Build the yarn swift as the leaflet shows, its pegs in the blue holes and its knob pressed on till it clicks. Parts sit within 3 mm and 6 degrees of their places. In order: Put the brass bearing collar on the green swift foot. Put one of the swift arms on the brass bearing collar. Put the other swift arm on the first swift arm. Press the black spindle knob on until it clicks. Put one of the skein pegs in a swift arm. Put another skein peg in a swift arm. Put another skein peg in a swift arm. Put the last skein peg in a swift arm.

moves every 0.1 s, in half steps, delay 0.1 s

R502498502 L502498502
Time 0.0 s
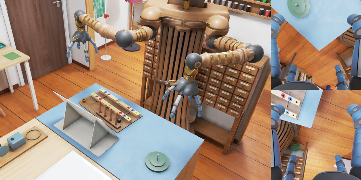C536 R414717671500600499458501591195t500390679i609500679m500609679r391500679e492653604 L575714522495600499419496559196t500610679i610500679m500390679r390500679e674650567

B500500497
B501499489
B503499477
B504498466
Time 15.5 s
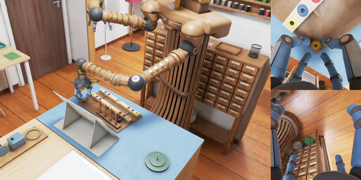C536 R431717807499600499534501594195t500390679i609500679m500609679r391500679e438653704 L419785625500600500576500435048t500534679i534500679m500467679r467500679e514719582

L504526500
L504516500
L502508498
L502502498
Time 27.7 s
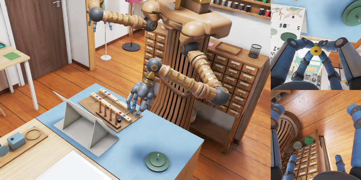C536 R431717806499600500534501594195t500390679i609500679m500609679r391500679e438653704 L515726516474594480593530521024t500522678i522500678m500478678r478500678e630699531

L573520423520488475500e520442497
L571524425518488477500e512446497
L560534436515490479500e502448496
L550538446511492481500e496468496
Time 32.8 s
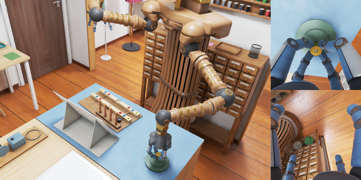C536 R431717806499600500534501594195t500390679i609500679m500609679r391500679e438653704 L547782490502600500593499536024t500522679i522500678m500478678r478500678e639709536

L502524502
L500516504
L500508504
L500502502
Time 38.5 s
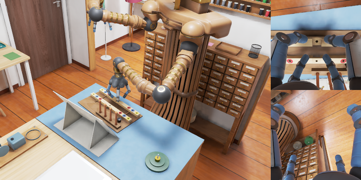C536 R431717807499600499534501594195t500390679i609500679m500609679r391500679e438653704 L483778623500600500600500501066t500543679i543500679m500457678r457500679e550712544

hold
L504500498
hold
hold
L504512500
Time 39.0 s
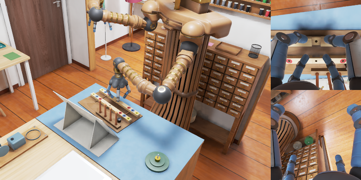C536 R431717807499600499534501594195t500390679i609500679m500609679r391500679e438653704 L483778623500600500600500501066t500543679i543500679m500457678r457500679e551712544

L506526500
L506534500
L504534500
L502530500
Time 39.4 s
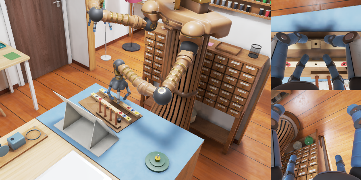C536 R431717807499600499534501594195t500390679i609500679m500609679r391500679e438653704 L484784623500600500600500501066t500543679i543500679m500457678r457500679e552716545

L504526500
L502516500
L502510500
hold
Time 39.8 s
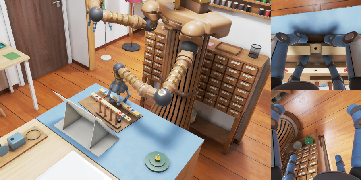C536 R431717807499600499534501594195t500390679i609500679m500609679r391500679e438653704 L483789623500600500600500501066t500543679i543500679m500457678r457500679e553718545

hold
hold
Lt500496500i495500500m500504500r505500500
hold
Lt500496500i495500500m500504500r505500500
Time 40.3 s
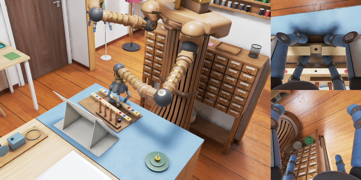C536 R431717807499600499534501594195t500390679i609500679m500609679r391500679e438653704 L484789623500600500600500501063t500541679i541500679m500459679r459500679e553718545

Lt500496500i495500500m500504500r505500500
Lt500496500i495500500m500504500r505500500
Lt500496500i495500500m500504500r505500500
Lt500496500i494500500m500504500r506500500
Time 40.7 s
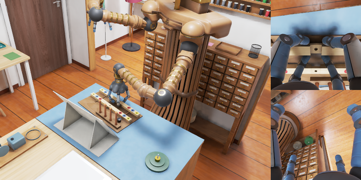C536 R431717807499600499534501594195t500390679i609500679m500609679r391500679e438653704 L484789623500600500600500501053t500536678i535500679m500464679r465500679e553718545

Lt500496501i494500500m500504501r506500500
Lt500501500i499500499m500504500r500500499
Lt500501500m500505500
Lt500496498i494499497m500504498r507501497
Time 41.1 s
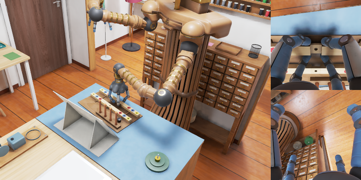C536 R431717807499600499534501594195t500390679i609500679m500609679r391500679e438653704 L484789623500600500600500501047t500534679i533501679m499468679r468499679e553718545

Lt500492497i489499496m501507496r512501496
Lt500492497i488499496m501507496
hold
Li491498497m502507497r510503497
hold
Li492497497
L504486498
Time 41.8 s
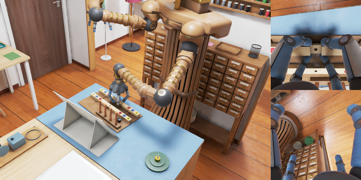C536 R431717807499600499534501594195t500390679i609500679m500609679r391500679e438653704 L484789623500600500600500501044t500532678i530502678m499469678r470498679e553718545

L504464498e496480494
L505444492498498502500m503507497r510505496e495468490
L513430479494494502500e501458484
L523426462490492503500e514454477
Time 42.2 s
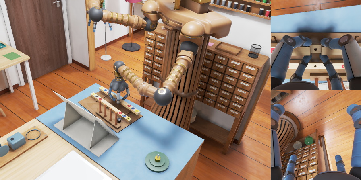C536 R431717807499600499534501594195t500390679i609500679m500609679r391500679e438653704 L484781621499600499600501502044t500532678i530502678m499469678r470498679e553712543

L530430444484488505500e526450472
L537440429480486507500i492496497r510506496e538452469
L542448419478484508500e546452469
L546454415476482508500e552452468
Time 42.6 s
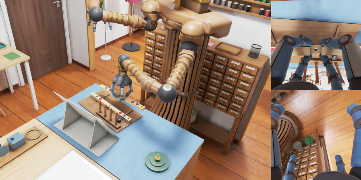C536 R431717807499600499534501594195t500390679i609500679m500609679r391500679e438653704 L491767608495599487599507511044t500532678i530502678m499469678r470499679e562702536

L546456413477482510500e558456472
L546458413477482512500e564458473
L546458413479482512500e570460475
L548460412481480511500e573436477
